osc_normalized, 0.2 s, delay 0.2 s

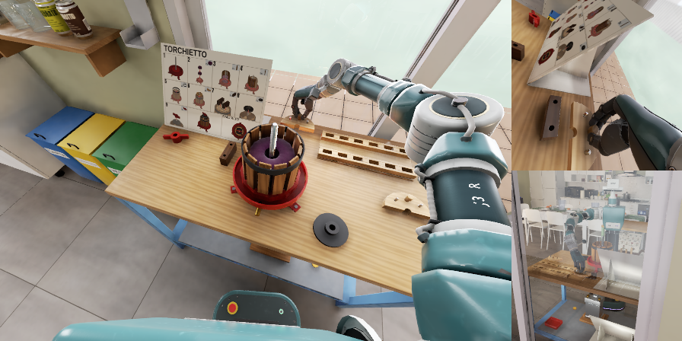R 747 -131 83, 0 0 -100, 71 71 0, 10, tips 15 33 124, 24 57 125, 6 57 126, -10 41 57, -22 41 51. Base. Camera 128 1 574, 58 4 -82, 6 -100 0

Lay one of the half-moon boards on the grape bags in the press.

[-0.128, 0.056, 0.287, 0.000, 0.000, 0.000, 1.00, 0.000, 0.000, 0.000, 0.000, 0.000, 0.000, 0.000, 0.000, 0.000, 0.000, 0.000, 0.000, 0.000, 0.000, 0.000, 0.000, 0.000, 0.000]
